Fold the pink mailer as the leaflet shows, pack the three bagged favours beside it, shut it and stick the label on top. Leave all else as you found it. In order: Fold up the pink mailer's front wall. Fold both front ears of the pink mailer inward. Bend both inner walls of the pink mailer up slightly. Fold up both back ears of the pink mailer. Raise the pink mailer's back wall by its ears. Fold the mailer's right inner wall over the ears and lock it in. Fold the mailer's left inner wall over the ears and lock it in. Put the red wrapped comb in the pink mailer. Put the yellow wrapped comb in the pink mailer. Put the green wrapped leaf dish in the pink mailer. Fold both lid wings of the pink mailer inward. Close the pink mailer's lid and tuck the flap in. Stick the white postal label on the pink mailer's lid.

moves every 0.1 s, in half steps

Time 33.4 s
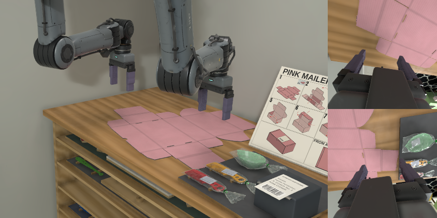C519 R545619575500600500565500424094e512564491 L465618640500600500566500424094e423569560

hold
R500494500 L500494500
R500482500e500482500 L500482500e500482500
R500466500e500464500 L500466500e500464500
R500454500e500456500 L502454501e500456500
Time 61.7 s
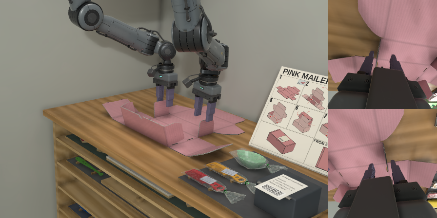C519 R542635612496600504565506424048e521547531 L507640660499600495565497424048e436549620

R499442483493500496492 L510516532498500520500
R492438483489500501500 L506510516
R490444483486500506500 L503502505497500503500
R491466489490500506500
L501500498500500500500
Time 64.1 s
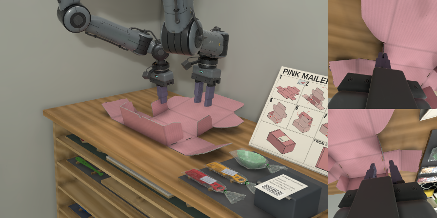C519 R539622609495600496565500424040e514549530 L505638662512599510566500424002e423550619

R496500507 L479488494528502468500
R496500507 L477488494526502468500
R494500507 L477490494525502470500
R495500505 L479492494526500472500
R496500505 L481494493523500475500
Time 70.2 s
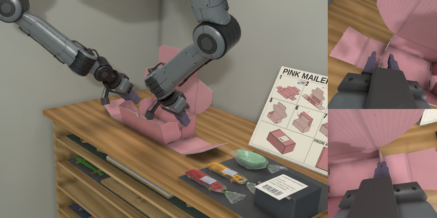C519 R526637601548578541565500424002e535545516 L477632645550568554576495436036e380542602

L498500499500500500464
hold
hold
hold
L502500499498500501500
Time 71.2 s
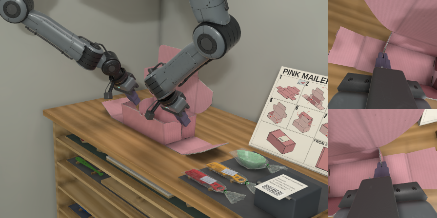C519 R526637601548578541565500424002e535546516 L480635646542581541571499430002e382543609

L511514511484498518500
L509512507487498515500
L502512499490500512500
L502512494
L502512494496500505500
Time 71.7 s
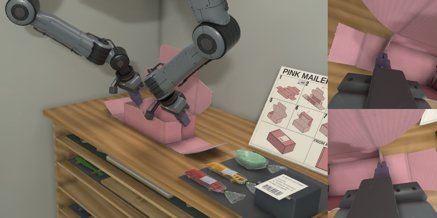C519 R526637601548577541565500424002e535546516 L482636648533588535572500430002e386545612

hold
hold
R497506497
R497504497497498503524
hold
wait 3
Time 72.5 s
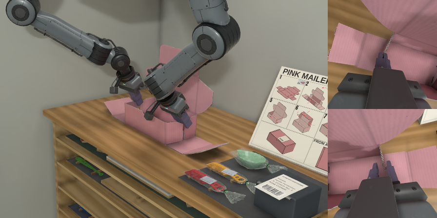C519 R526638601547578541565500424026e535546515 L482636648533588535572500431002e387545611

hold
R499496498
R487476486
R479456471498500501491
R499460452493502509500
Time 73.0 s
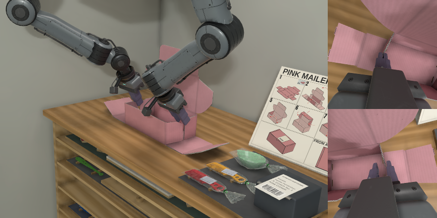C519 R523633598546579540565500424026e537545513 L482636648533588535572500431002e387545611

R528474437487504515482
R549482429484504518500e531478403
R557484431484502520491e515478394
R558484435483502522500e489484397
R551484444483502524500e468494414
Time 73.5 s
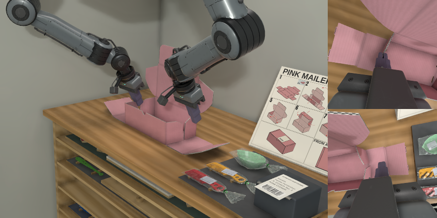C519 R535627581532591527563501422000e543540488 L482636648533588535572500431002e387545611

R549484451485500525500
R550484456485498523500
R548484455485498525500
R547490457484500527500
R543504458484500527500
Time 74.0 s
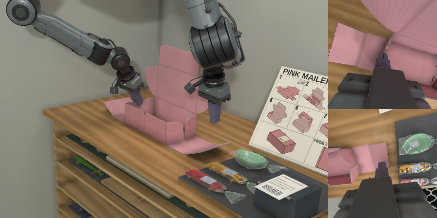C519 R548623568509599513563505422000e528544480 L482636648533588535572500431002e387545611

R529530471490498522500
R516556486498498516500
R510574493501500513500
R508572494501500511500
R505542497
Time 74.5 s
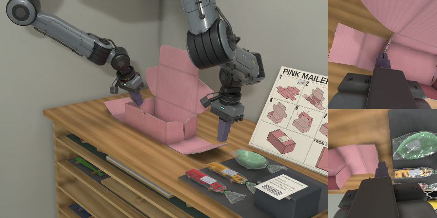C519 R552638563493599509562512422000e529546488 L482636648533588535572500431002e387545611

hold
R502500499500500500500
hold
R500500500
R502504501
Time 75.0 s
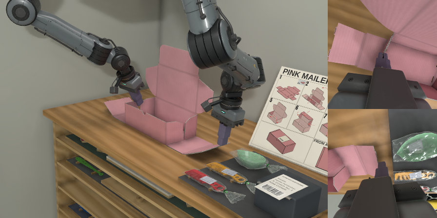C519 R552639563492599510562512422000e529546488 L482636648533588534572500430002e387545611

R507518498
R511530497
R506538500
R499536504502500501500
R490522512507500506500
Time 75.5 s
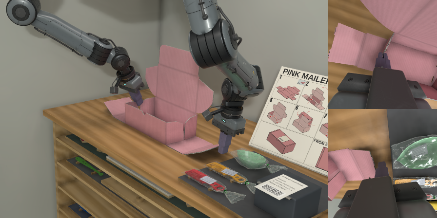C519 R553647563492599510562513423000e530546491 L482636648533588534572500430002e387545611

R486504521512500510500
R482480526517500513500
R478466527520500516500
R472470532522500517500
R472484534520500516500 L499510498
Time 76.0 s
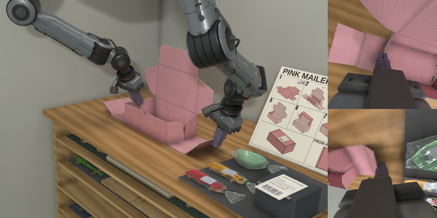C519 R548643571479594526559533426000e528547492 L482636648533588534572500430002e387545611

R472508534519500514500
R474528534515500513500
R472536532512500510500
R468540535512500510514
R482506520509500507500
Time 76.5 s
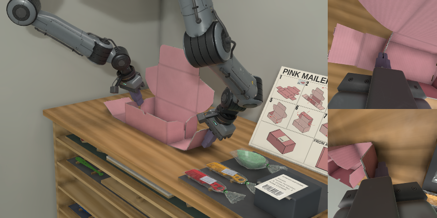C519 R541649579468587539554550433000e528548499 L482636649533588534572500430002e387545612

R495474509507502504540
R494464507510502507500
R488462513513500512540
R475462528515500513530
R466464540516500511500
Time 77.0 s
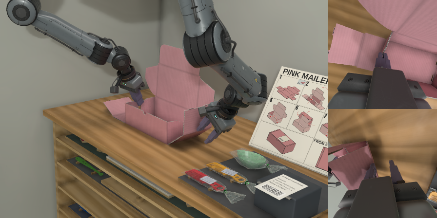C519 R540641581463581546550559437040e527548497 L483636648533588534572500430002e387545612

R460468547512500510500
R459470549507500506500
R459476551
R459482551
R465488544
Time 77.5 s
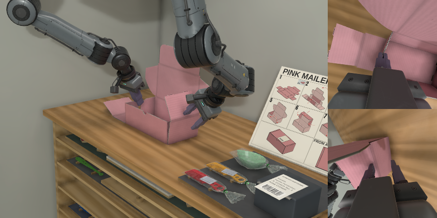C519 R527632596459575552547567442048e522550501 L482636648533588534572500430002e387545612

R472494534495500496500
R481502524486500490500
R486508519478500483500
R491514510471500477500
R495518505468500474497
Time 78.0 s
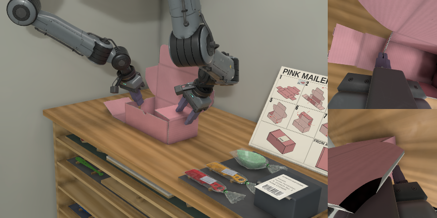C519 R523632602468586540554551433048e519551506 L482636648533588534572500430002e387545612

R498524501466500474500
R500530500465500469490
R503534497468502464500e517496530
R506534493475502462482
R511534491483502464500
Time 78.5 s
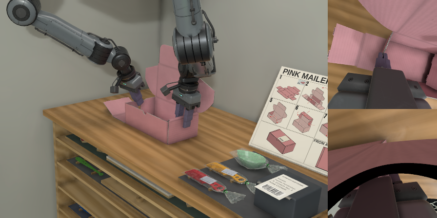C519 R523639603493599515562516423033e521550514 L482636648533588534572500430002e387545612

R508532492492502471490
R511530489500502477489
R510532493507502483492
R508534492508500486500
R506534493507500490494
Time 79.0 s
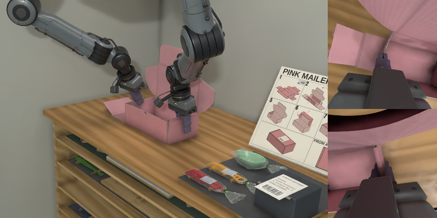C519 R525645602516598514563500422016e526549515 L482636648533588534572500430002e387545612

R504526493504502495500
R502524492
R502530492500502500500
R500536492
R500534492
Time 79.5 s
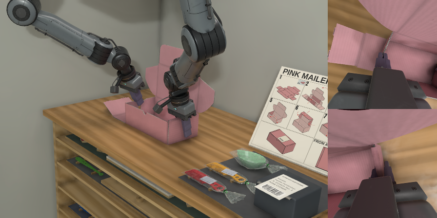C519 R526649602521596517563500422014e527548517 L482636648533588534572500430002e387545612

R500528492499502502510
R500526492
R500526492
R500530492500502500503
R500534492
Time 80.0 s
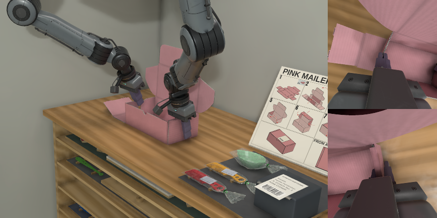C519 R526650602520597516563500422014e526549517 L482636648533588534572500430002e387545612

hold
R500528492
R500518492
R503508490
R502506492
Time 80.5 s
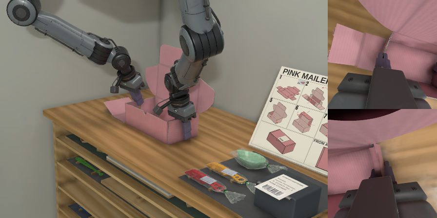C519 R526650602519597516563500422017e526549517 L482636648533588534572500430002e387545612

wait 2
R500506494501500498493 L495510495499500502524
R500502494 L495508495
L489492487
L483472481
L481458480
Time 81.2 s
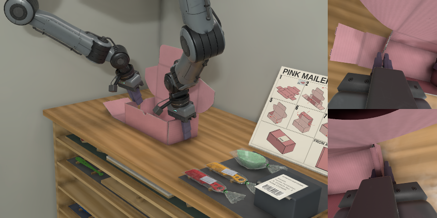C519 R526650601519597516563500422014e526549516 L481633646532588534572501430016e384544611

R505504497 L485458487497500503500
R520504472 L489468503487504511492
R538504446502500499500e529494450 L492478521476506518484
R547504434e535490441 L494480529473508522500
R547504434501498498500 L491484531473508524474
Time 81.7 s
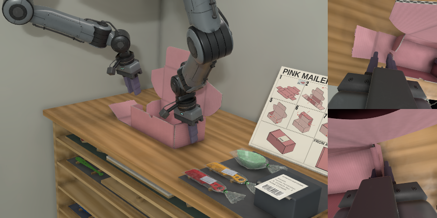C519 R533650592520597516563500422014e531548508 L478624648522595519569499427026e385544608

R545504436 L486494529473508524500
R545504436501498498500 L487508523471508521500
R545504434500496500500 L492530512475504514500
R544504440 L496552505484502506500
R525504463 L492570506487502503500
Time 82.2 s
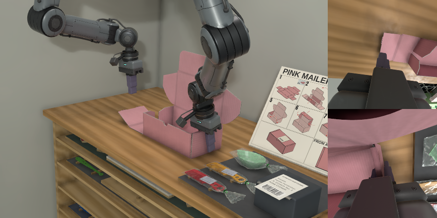C519 R545650574519597516564500424014e537544493 L475629654509600497565492425000e408552602

R505504489 L493574509487500501500
R500506500 L498548506
R500508500
hold
L498500499
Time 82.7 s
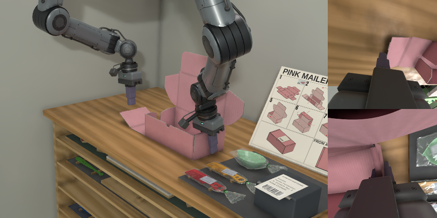C519 R546650573519597516564500424014e537543491 L474640655508599491565488425000e410552608

L498500499499500502500
hold
hold
L503518505500502500500
L506536510500504500500
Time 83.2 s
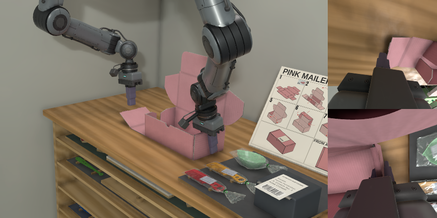C519 R546650573519597516564500424014e537543492 L474641655508599491565488425000e410552609

L504540507
L504536499
L510520486495500495500
L519500478489500489500
L522480473483500485500
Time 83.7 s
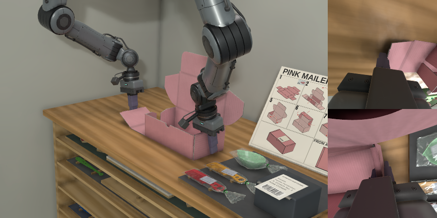C519 R546650573519597516564500424014e537543491 L477648654512598487564482425000e413551612

L526468468480500484500
R500508500 L530472459478502483500
L530484459478502483500
L528504466482500484500
L532528461483500487500
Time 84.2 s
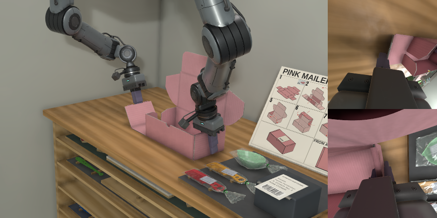C519 R546650573520597516564499423014e537543491 L484642646526591469559460430000e420552610

L530540461484500489500
L530542461488500490514
L517508478492500492500
L508476488493498494540
L510464488490500493500
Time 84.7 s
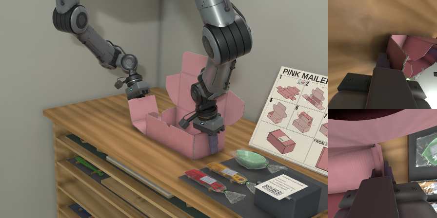C519 R546650573520597516564500423014e537543491 L489647639533585460555448434000e425552613

L513462485486500490540
L523464471485500487534
L531466457485500487500
L539468449488500490500
L540472447493500494500
